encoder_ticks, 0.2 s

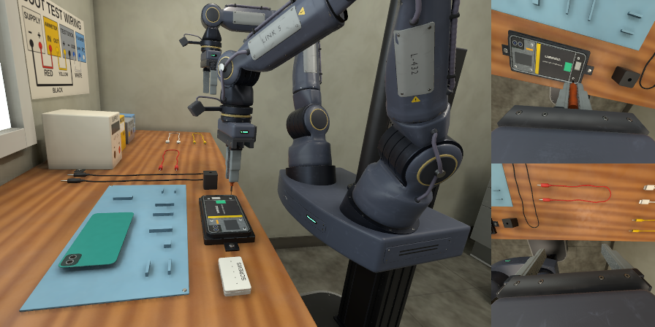R joints -5 -1 -13 91 -20 88 -8, 362 -361 1070, 0 0 -100, 0 -100 0, 110. L joints -11 33 29 107 -36 62 -117, 382 27 896, 0 1 -100, 4 -100 -1, 14. Torso joints 437. Camera 550 571 1085, -33 -90 -27, -94 32 7
1990,2032,1898,3081,1818,3047,1960,110,1923,2428,2378,3264,1636,2756,713,14,437

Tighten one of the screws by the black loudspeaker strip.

1990,2032,1899,3081,1818,3047,1960,110,1980,2445,2454,3267,1595,2775,398,0,437
